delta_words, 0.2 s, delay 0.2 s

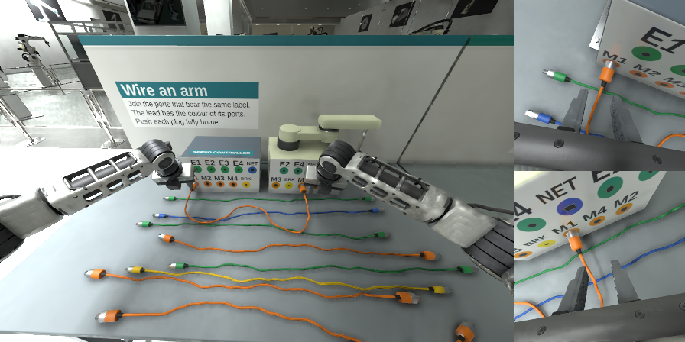R 205 394 430, 10 89 44, 98 0 -22, 33. L -257 403 463, -5 89 46, 99 0 12, 33. Base. Head 3 36. Camera 499, 0 59 81, 100 0 0

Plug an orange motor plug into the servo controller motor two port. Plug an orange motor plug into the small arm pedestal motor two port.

R right 65 down 2 near 40 cw 18 L left 5 up 5 near 34 ccw 15 B500500500
